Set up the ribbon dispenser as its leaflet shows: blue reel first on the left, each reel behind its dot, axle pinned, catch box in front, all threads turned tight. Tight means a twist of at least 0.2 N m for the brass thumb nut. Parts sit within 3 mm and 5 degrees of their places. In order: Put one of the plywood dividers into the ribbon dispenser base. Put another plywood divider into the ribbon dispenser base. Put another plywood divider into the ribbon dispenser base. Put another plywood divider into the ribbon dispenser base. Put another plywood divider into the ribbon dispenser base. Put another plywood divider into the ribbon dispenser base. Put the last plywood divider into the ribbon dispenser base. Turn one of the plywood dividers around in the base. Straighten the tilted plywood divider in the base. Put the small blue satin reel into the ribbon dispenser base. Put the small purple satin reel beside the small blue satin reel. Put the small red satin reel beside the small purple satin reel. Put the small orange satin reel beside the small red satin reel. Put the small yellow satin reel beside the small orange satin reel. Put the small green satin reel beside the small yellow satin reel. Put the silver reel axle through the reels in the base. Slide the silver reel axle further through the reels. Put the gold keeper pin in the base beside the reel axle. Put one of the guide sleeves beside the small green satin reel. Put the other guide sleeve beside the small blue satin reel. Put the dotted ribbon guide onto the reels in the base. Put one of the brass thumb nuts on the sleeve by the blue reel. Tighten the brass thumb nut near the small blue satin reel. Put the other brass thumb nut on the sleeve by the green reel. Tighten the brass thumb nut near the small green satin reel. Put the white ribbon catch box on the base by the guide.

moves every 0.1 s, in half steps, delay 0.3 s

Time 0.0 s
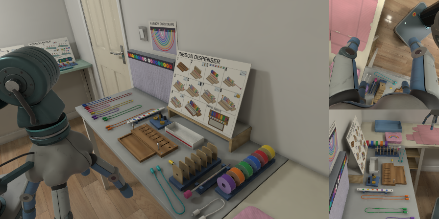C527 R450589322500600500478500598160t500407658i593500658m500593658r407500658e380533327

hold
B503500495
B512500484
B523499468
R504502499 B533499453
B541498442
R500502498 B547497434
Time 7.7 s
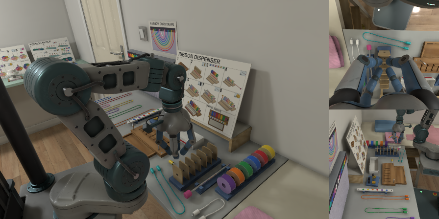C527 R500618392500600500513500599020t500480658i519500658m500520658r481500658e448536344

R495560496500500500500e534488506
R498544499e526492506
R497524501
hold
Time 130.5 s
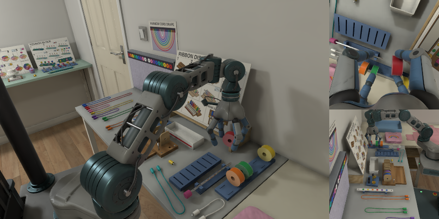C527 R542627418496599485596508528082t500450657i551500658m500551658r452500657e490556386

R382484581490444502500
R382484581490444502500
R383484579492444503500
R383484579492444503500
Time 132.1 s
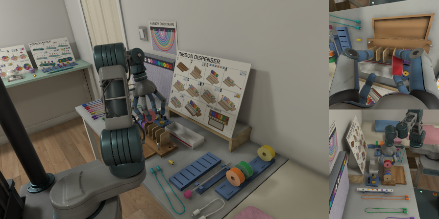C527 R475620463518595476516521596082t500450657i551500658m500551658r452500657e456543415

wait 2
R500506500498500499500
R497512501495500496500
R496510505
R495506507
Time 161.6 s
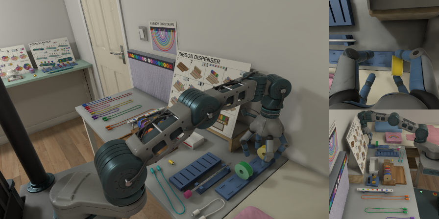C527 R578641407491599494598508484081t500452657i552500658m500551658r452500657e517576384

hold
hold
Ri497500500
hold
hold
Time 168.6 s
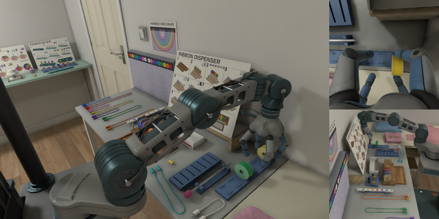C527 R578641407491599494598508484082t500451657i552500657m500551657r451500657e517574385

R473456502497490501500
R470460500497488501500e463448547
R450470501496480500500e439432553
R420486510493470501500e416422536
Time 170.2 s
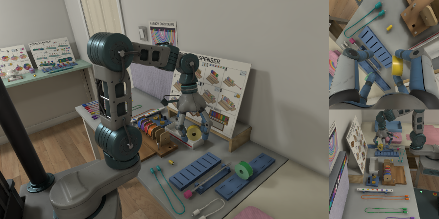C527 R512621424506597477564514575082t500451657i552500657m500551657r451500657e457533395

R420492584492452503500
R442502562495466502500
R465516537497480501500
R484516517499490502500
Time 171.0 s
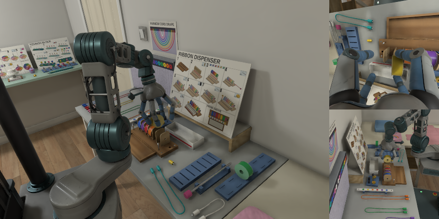C527 R484621451518595475516522596082t500451657i552500657m500551657r451500657e449533407

hold
hold
hold
hold
R500506500499500497500
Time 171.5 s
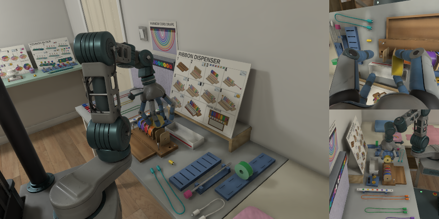C527 R485620451518595475516522596082t500451657i552500657m500551657r451500657e449533407

R499512502497500497500
R496512505
R495506507498500499500
R493502506
R495502507
R499508502505498504500
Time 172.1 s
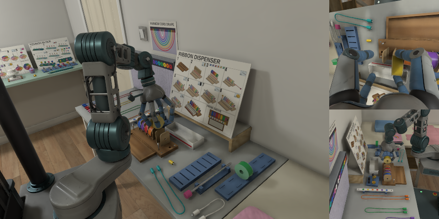C527 R484622451519595474517523596082t500451657i552500657m500551657r451500657e448533409

R504514495510498506500
R508524490515500511500
R508532490518500514500
R506542490518500514500
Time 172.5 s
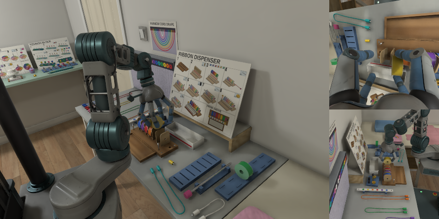C527 R483624452518595475516522596082t500451657i552500657m500551657r451500657e449533407

R504550491516500513500
R502554494511500509500
R501550498
R500532500
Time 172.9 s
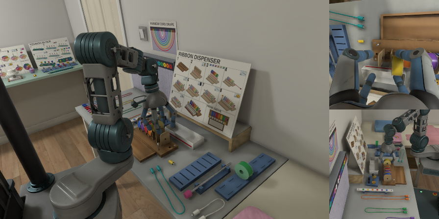C527 R485632450510599486514512598082t500451657i552500657m500551657r451500657e452533402

hold
hold
hold
hold
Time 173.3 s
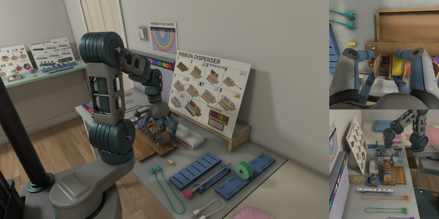C527 R485640450507599490514509599082t500451657i552500657m500551657r451500657e454533404

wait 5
Rt500499500m500498500r499500500
Rt500497500i501500500m500501500r497500500
Rt500493500i504500500m500505500r493500500
Rt500492500i506500500m500507500r491500500
Ri506500500
Ri504500500
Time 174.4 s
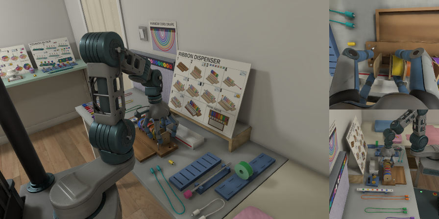C527 R485640450507599490514509599084t500449657i552500657m500552657r450500657e454533404

hold
hold
R500494500
R500476500
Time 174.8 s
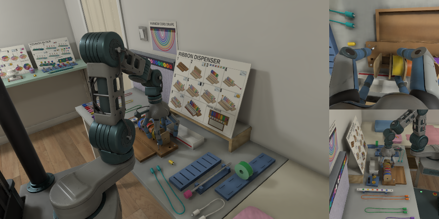C527 R485640450507599490514509599097t500442657i558500657m500558657r442500657e454533404

R501454498
R501436498
R512436488500508500500
R539458462500528500500
R569482433500548500500
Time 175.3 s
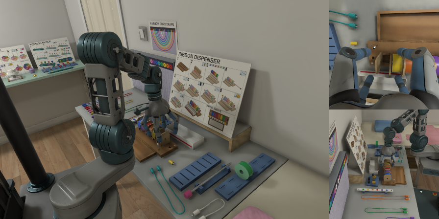C527 R485633450507599490514509599097t500442657i558500657m500558657r442500657e452533399

R588498418500560500500
R592504413500564500500
R593506411500566500500
R592506408500564500500
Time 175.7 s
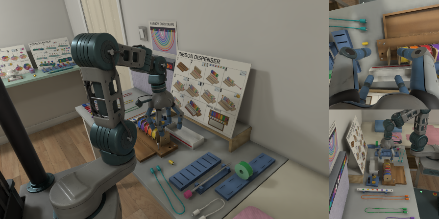C527 R495626440505599489537508593097t500442657i558500657m500558657r442500657e454532393

R592506408501564498500
R592506408501564498500
R592506408501564498500
R592506408501564498500
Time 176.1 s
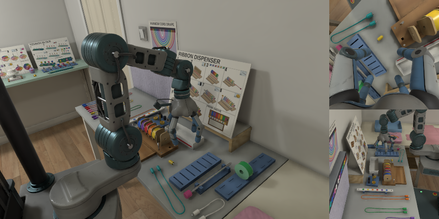C527 R514627422499599489575508566097t500442657i558500657m500558657r442500657e463533390

R591506410501564498500
R587506415501562498500
R577506424501554498500
R562508439501542498500
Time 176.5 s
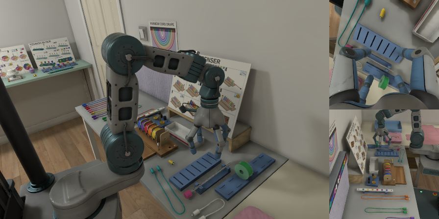C527 R533628403494599491597508524097t500442657i558500657m500558657r442500657e477535387

R539516462501526498500
R518520482500512500500
R506514496498504499500
hold
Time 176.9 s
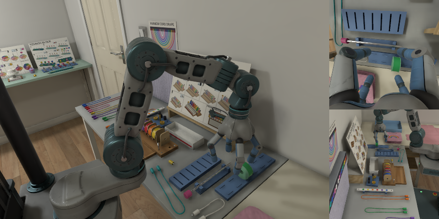C527 R548630388491599494599508488097t500442657i558500657m500558657r442500657e488538382

hold
hold
hold
R500518500
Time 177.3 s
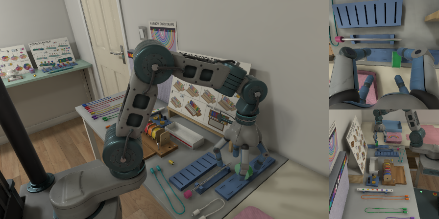C527 R550632387491599494599508485097t500442657i558500657m500558657r442500657e490539382

R500536500
R500544500
R500538500
R500522500
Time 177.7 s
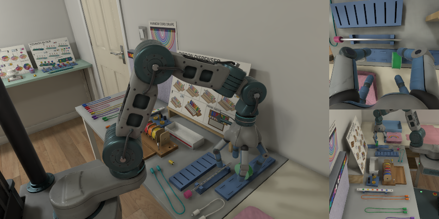C527 R550636387491599493599508485097t500442657i558500657m500558657r442500657e491540383

R500508500
hold
Rt500506500i494500500m500494500r506500500
Rt500512500i488500500m500488500r512500500
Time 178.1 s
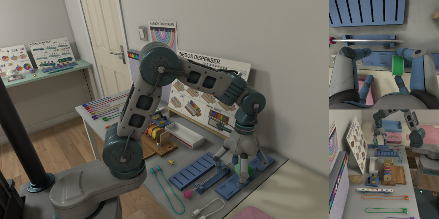C527 R550641387491599493599508485097t500442657i558500657m500558657r442500657e493541383

Rt500512500i488500500m500488500r512500500
Rt500503500i496500500m500496500r504500500
Ri498500500m500498500r501500500
Ri498500499
Ri497500499
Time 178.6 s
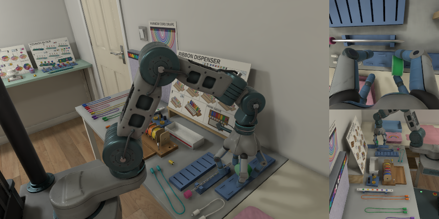C527 R550641387491599493599507485079t500453658i551500658m500551658r452500658e493541383

hold
hold
hold
hold
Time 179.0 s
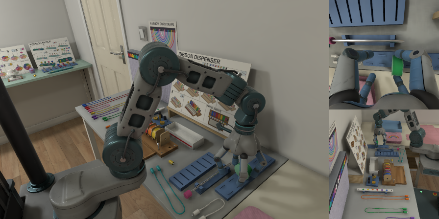C527 R550641387491599493599507485082t500450657i551500657m500552658r452500658e493541383

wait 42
R497476501
R490456509500494500500
R464454535497474501500
R435468562493452501500
R415472586488436502500
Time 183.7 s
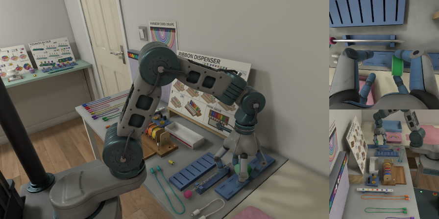C527 R550638387492599493599507485083t500450657i551500657m500552658r452500658e490540383

R403472594488428502500
R399472597488424502500
R397470596488424504500
R397470598488424504500
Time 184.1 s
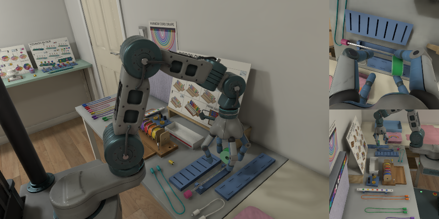C527 R536631400495599486597508521083t500450657i551500657m500552658r452500658e475535390

R397472598488426504500
R397472596488426502500
R400472595488428502500
R411474584488434502500
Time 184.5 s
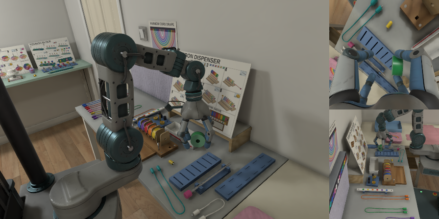C527 R514625420504597478572512568083t500450657i551500657m500552658r452500658e460533394

R424480573490444502500
R448498548495462502500
R470512526497478501500
R489512511
